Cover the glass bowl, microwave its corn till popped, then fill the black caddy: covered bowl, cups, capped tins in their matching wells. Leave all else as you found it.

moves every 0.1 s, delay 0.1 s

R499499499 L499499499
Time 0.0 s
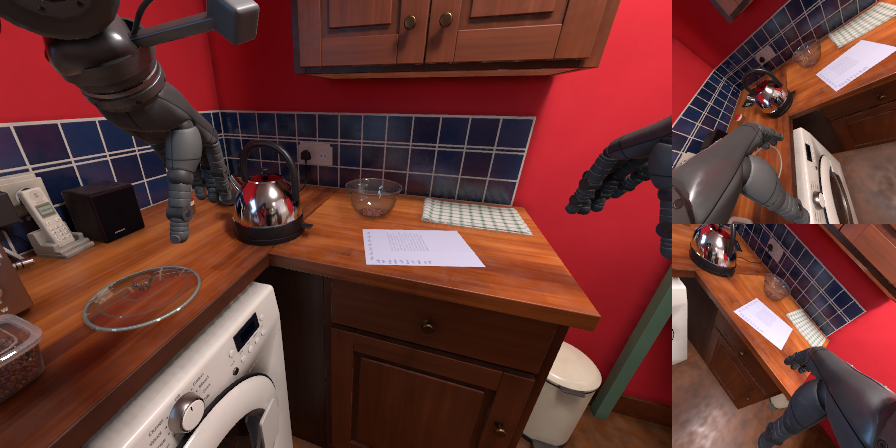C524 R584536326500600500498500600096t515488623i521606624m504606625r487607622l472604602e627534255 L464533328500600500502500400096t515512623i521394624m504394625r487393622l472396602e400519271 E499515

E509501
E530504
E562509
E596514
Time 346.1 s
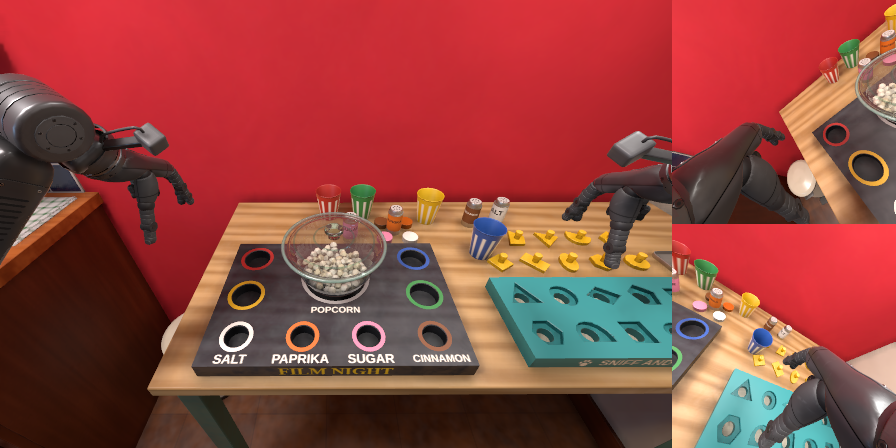C537 R603574337500600499518501598096t515488623i524604625m506606625r490540566l479539560e636559253 L434575354500600499491499400096t515511623i524395625m506395625r490460566l479461560e391576288 E500534

L547502522500511499500
L546502522500511500500
L547502522501511500500
L546501522501511500500
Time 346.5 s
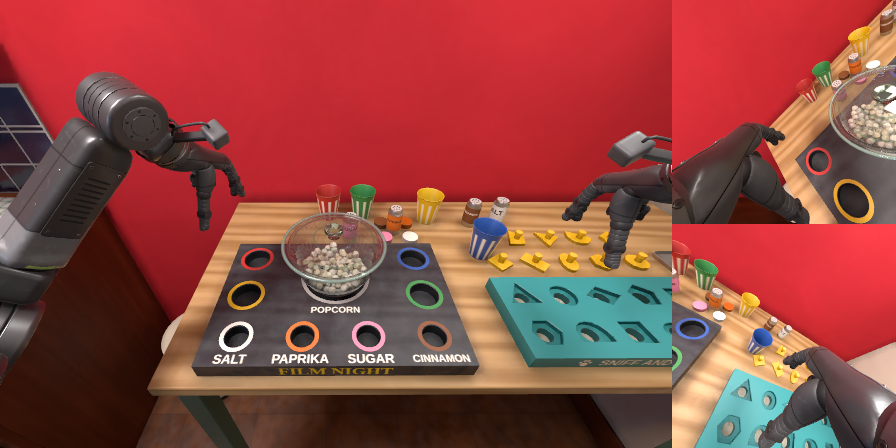C537 R603574337500600499518501598096t515488623i524604625m506606625r490540566l479539560e636559253 L454576364500600499475499403096t515511623i524395625m506395625r490460566l479461560e404575299 E500534

L547502522501512499500
L546501522501511499500
L544501520501510500500
L541501519501510500500
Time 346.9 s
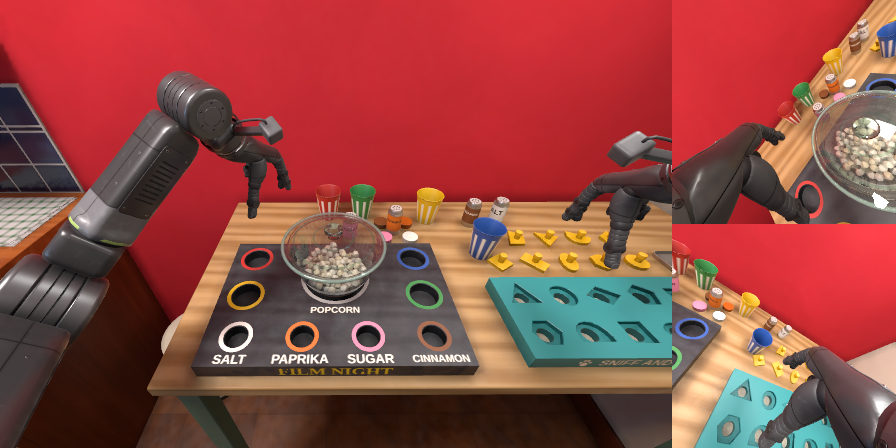C537 R603574337500600499518501598096t515488623i524604625m506606625r490540566l479539560e636559253 L474578373500600499460499408096t515511623i524395625m506395625r490460566l479461560e420572307 E500534

L533501516500508499500
L523500511500506499500
L513500506
L504499501501501500500
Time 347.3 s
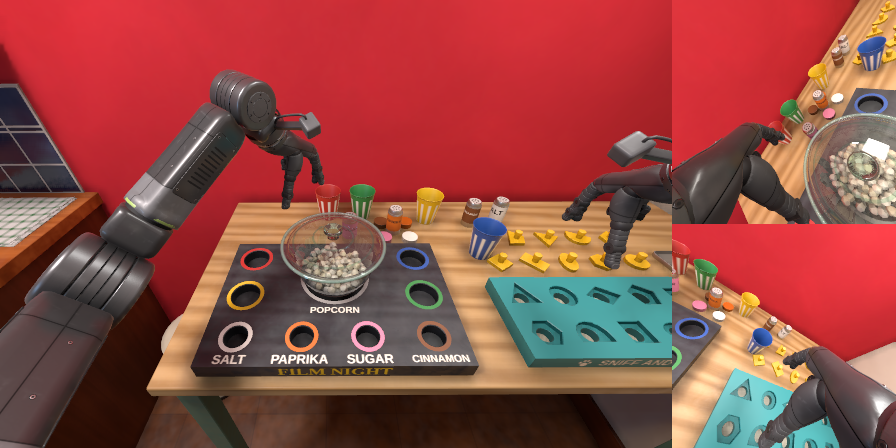C537 R602574337500600499518501598096t515488623i524604625m506606625r490540566l479539560e636559253 L486578380500600498450499413096t515511623i524395625m506395625r490460566l479461560e429569310 E500534

L499499499
hold
hold
hold
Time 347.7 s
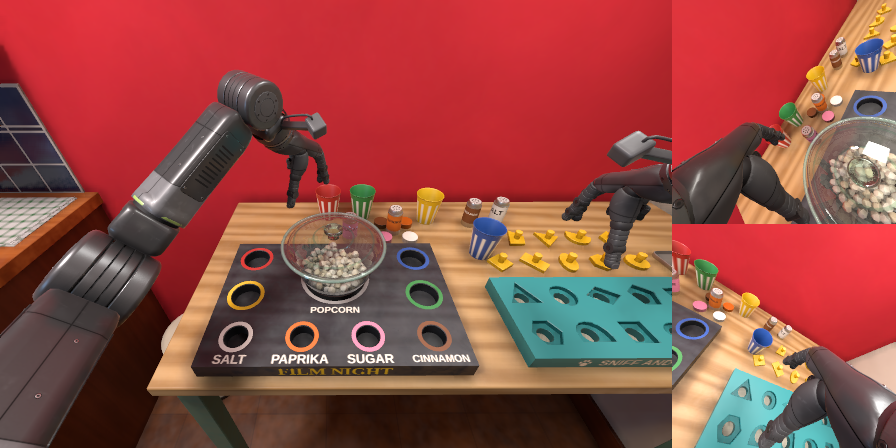C537 R602574337500600499518501598096t515488623i524604625m506606625r490540566l479539560e636559253 L487578380500600499450499413096t515511623i524395625m506395625r490460566l479461560e430570310 E500534

hold
L498499498
L497498498
hold
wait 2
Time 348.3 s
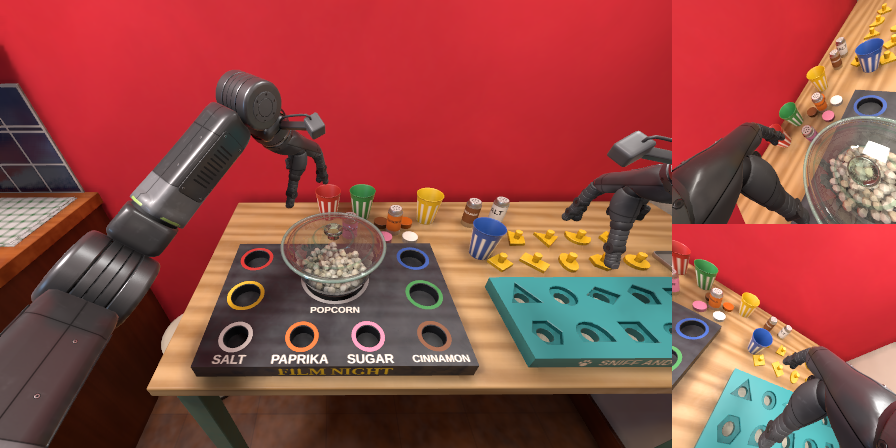C537 R602574337500600499518501598096t515488623i524604625m506606625r490540566l479539560e636559253 L487578380500600499450499413096t515511623i524395625m506395625r490460566l479461560e429570310 E500534

R499498499
R499493498e499499501 L499493498e501495499
R499485498e498495502 L499485498e505489498
R499478498e498489503 L499476498e508483497
R499473499e497487506 L499473498e510480498
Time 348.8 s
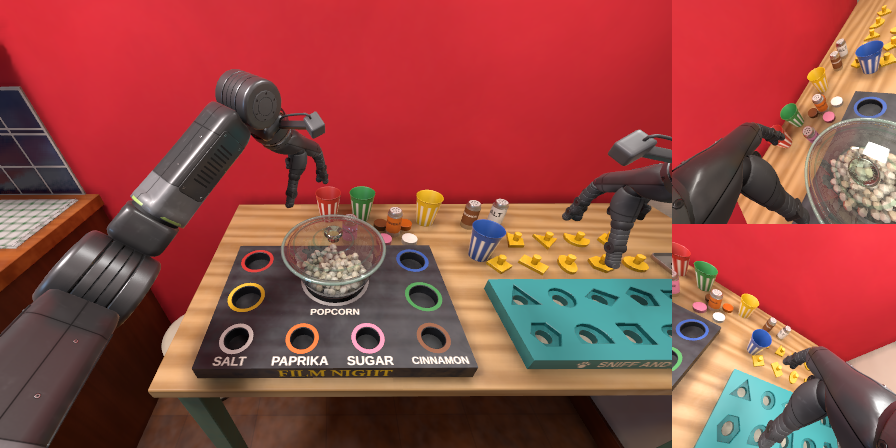C536 R603574338500600499518501598096t515488623i524604625m506606625r490540566l479539560e635562256 L487577381500600499450499413096t515511623i524395625m506395625r490460566l479461560e431570311 E500534

R498474499e497487506 L499475499e508481498
R498480500e498488503 L499482500e506484498
R499483500e498489502 L499484500e505486497
R499483499e498488501 L499483499e504485497
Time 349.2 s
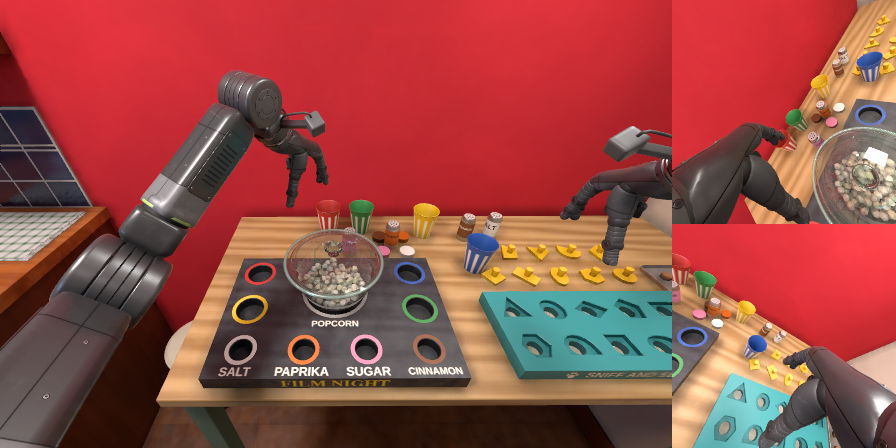C535 R602572341499600499518501598096t515488623i524604625m506606625r490540566l479539560e634563260 L487576383500600499450499413096t515511623i524395625m506395625r490460566l479461560e433569312 E500534

R499481498e498487501 L499481498e504483498
R498481499e498486502 L499481499e505484497
R498480500e498486503 L499480499e506483498
R499480500e497487503 L499481499e505484498
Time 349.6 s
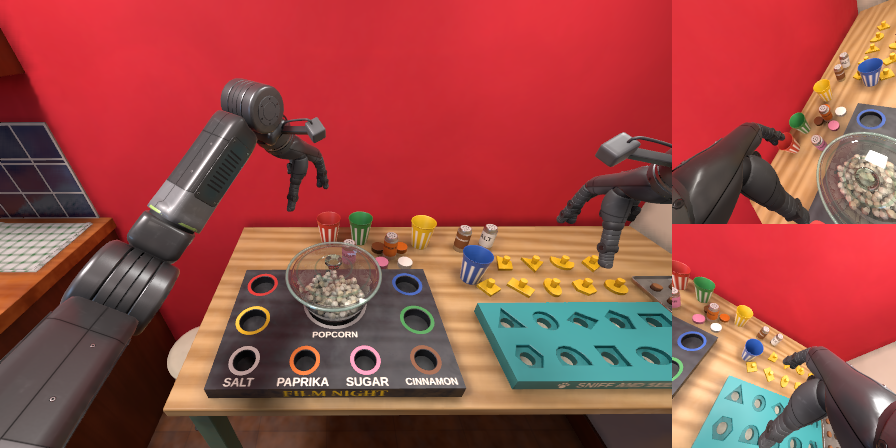C535 R602574342500600499518501598096t515488623i524604625m506606625r490540566l479539560e633566262 L487577385500600499450499413096t515511623i524395625m506395625r490460566l479461560e435571313 E500534

R499484499e498488501 L499485499e505487498
Re499495500 Le506494499
hold
hold
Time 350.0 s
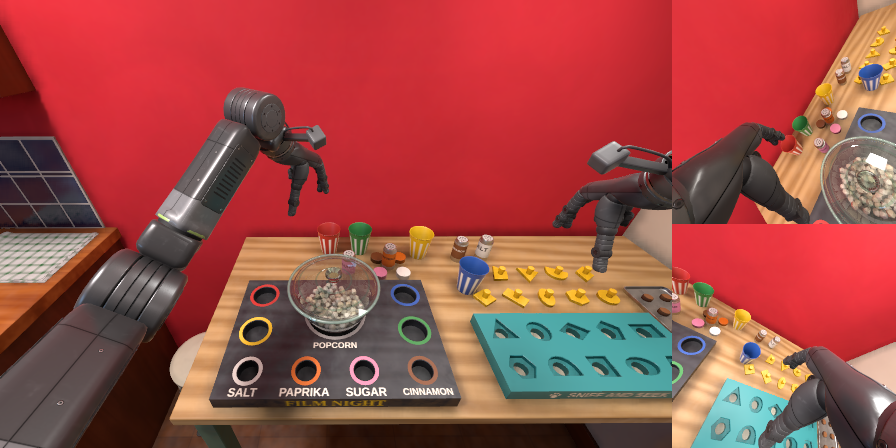C534 R602576343500600499518501598096t515488623i524604625m506606625r490540566l479539560e633570263 L487580386500600499450499413096t515511623i524395625m506395625r490460566l479461560e437575313 E500534

hold
L498497499
E500502
E500516
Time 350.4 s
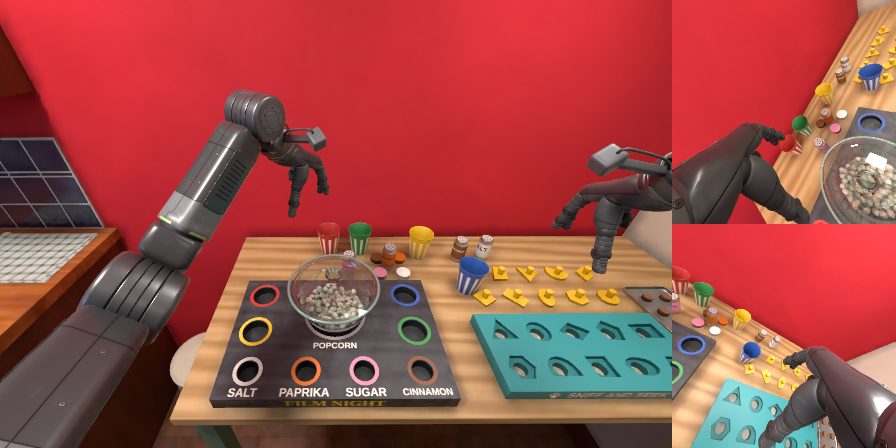C534 R602576343500600499518501598096t515488623i524604625m506606625r490540566l479539560e633570263 L487580386500600499450499413096t515511623i524395625m506395625r490460566l479461560e437575313 E500534

E500540
E500562
E500567
E500551
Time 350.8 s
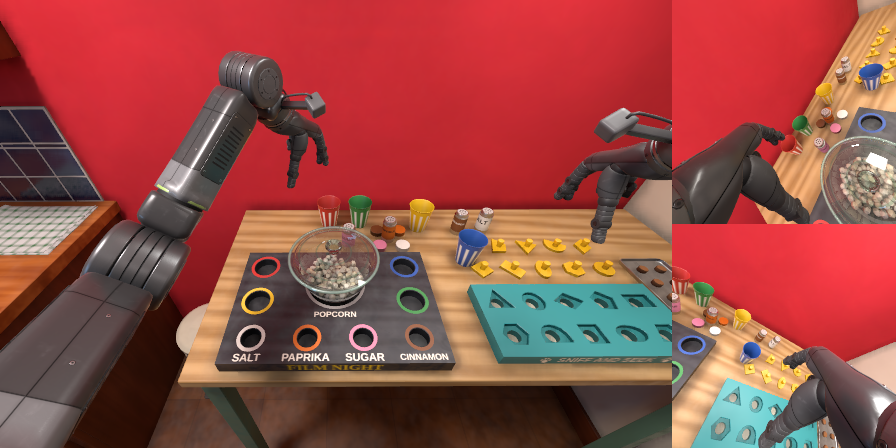C544 R602572344500600499518501598096t515488623i524604625m506606625r490540566l479539560e633567264 L487576387500600499450499413096t515511623i524395625m506395625r490460566l479461560e437571314 E500544

hold
hold
hold
hold
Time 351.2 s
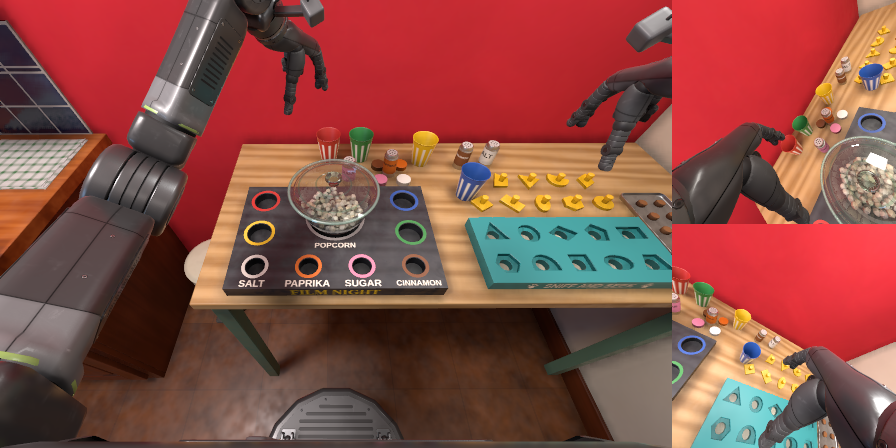C551 R602570345500600499518501598096t515488623i524604625m506606625r490540566l479539560e633564266 L487573388500600499450499413096t515511623i524395625m506395625r490460566l479461560e437568315 E500552

hold
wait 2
B506499500
B517496500
B529493501
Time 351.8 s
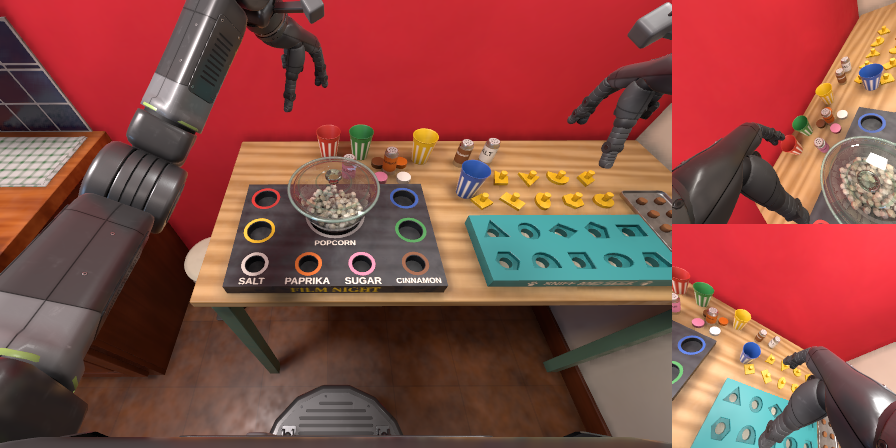C551 R603569346500600500518500598096t515488623i524604625m506606625r490540566l479539560e633564269 L487573388500600500450500413096t515511623i524395625m506395625r490460566l479461560e438568318 E500552

B540491501
B549489501
B553488501
B552488502
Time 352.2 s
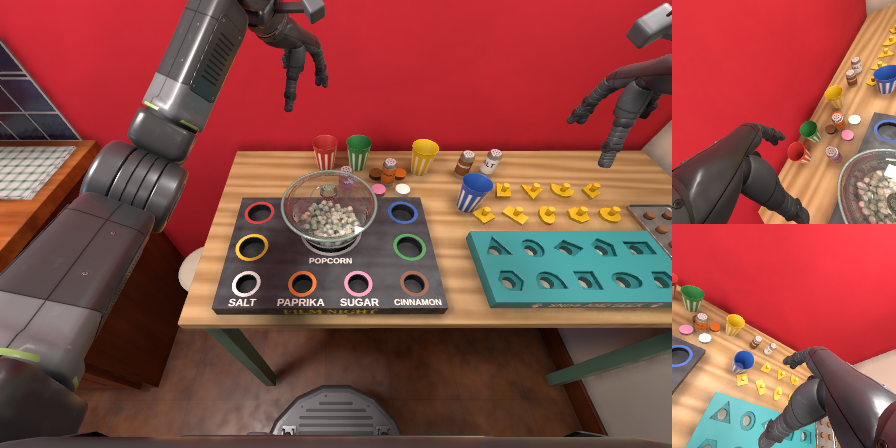C552 R603570346500600499518501598096t515488623i524604625m506606625r490540566l479539560e633564269 L487573389500600499450499413096t515511623i524395625m506395625r490460566l479461560e438568319 E500552

B549489502
B541491501
B531493501
B519496500
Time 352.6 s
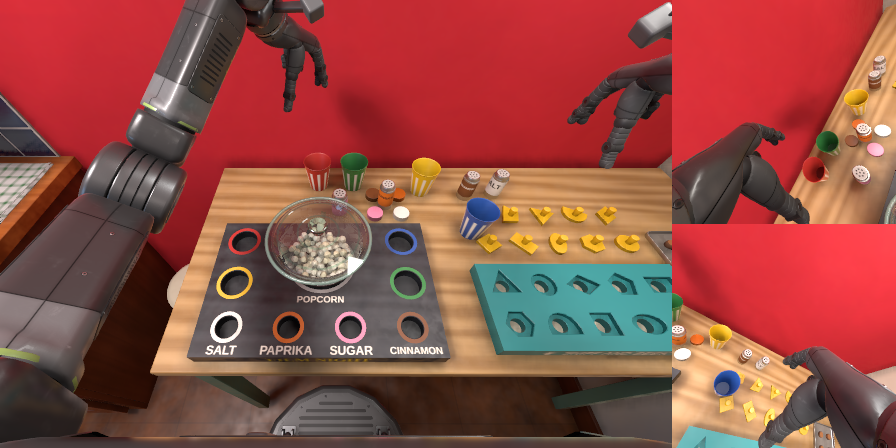C552 R602570345500600499518501598096t515488623i524604625m506606625r490540566l479539560e633563265 L487574387500600499450499414096t515511623i524395625m506395625r490460566l479461560e437569315 E500552

hold
hold
hold
hold
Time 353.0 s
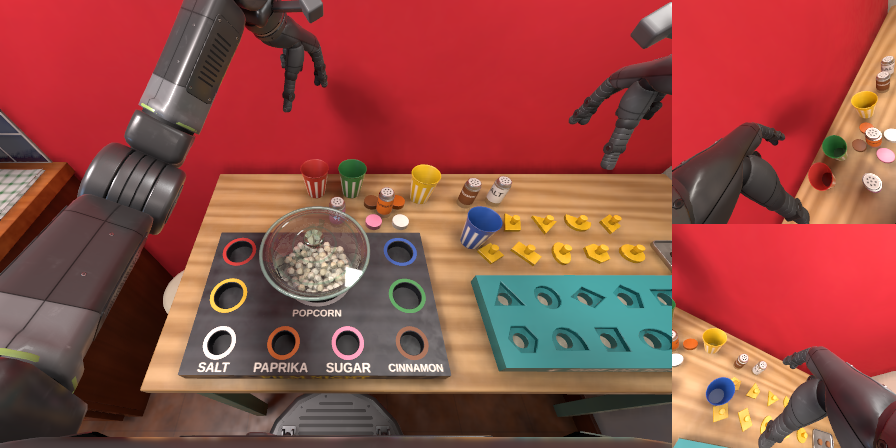C552 R602569344500600499518501598096t515488623i524604625m506606625r490540566l479539560e633563264 L487573387500600499450499413096t515511623i524395625m506395625r490460566l479461560e436569315 E500552

hold
hold
hold
hold
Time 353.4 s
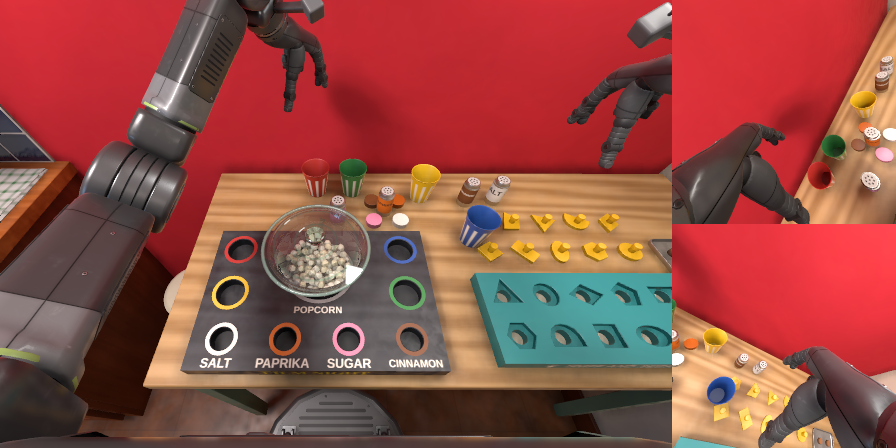C552 R603570346500600499518501598096t515488623i524604625m506606625r490540566l479539560e633564266 L487574388500600499450499413096t515511623i524395625m506395625r490460566l479461560e437568315 E500552

hold
hold
L499509501i500501500m500501500
L499521505
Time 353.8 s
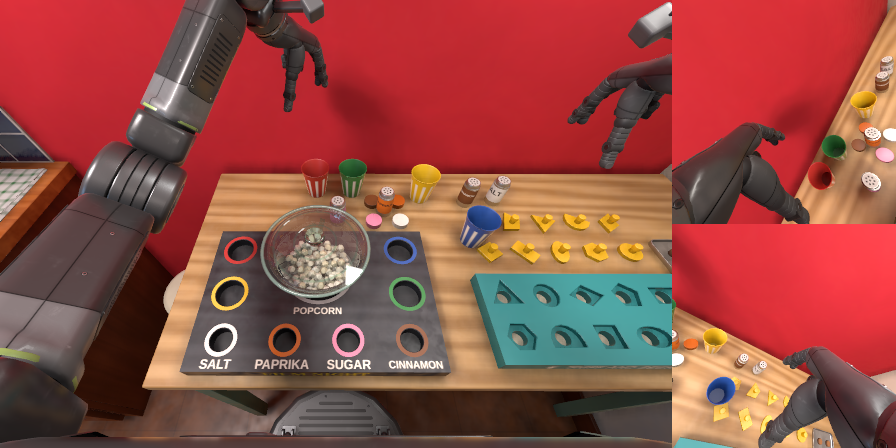C552 R602569345500600499518501598096t515488623i524604625m506606625r490540566l479539560e633564266 L487573388500600499450499413096t515511623i524395625m506395625r490460566l479461560e437569315 E500552

L499534507t500488503i500506502m500507501r500500499l500500499
L499541509t500499500i500502500m500502500r499500500
L499545509501499500500t500492502i500506501m500505500r500500499
L500547510t500482503i499511502m500510500r500499498l500499498
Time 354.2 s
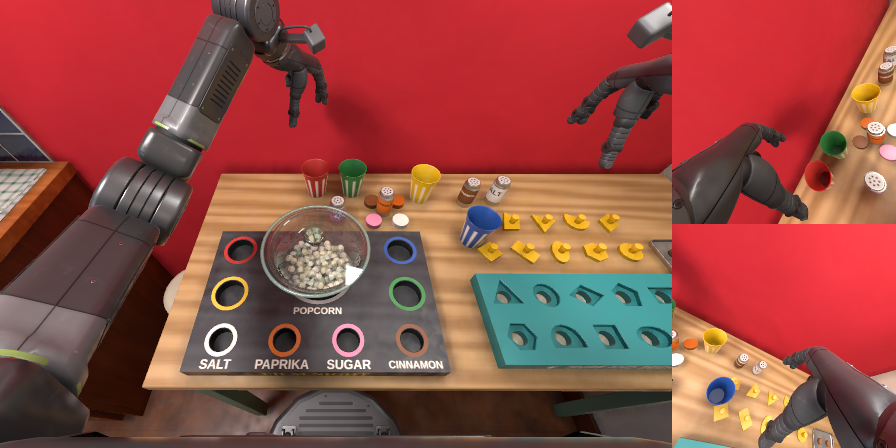C552 R602570345500600499518501598096t515488623i524604625m506606625r490540566l479539560e633564266 L487588392500600499450499413091t515506625i524400626m506399626r490460566l479461559e437577313 E500552

L500548510t500501500i500497499m500499500r500500501l500500501
L500549509m500497500r500500501l500500501
L499546507
L499540505
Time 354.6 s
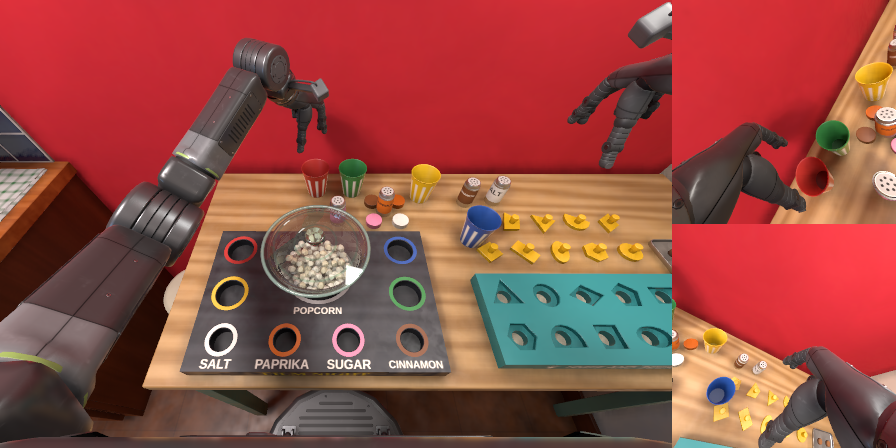C552 R602569345500600499518501598096t515488623i524604625m506606625r490540566l479539560e633564266 L487609396500600499451499413088t515504625i523404627m506400626r490460566l479461560e439585311 E500552

L499531502
L499520500
L499510499
hold
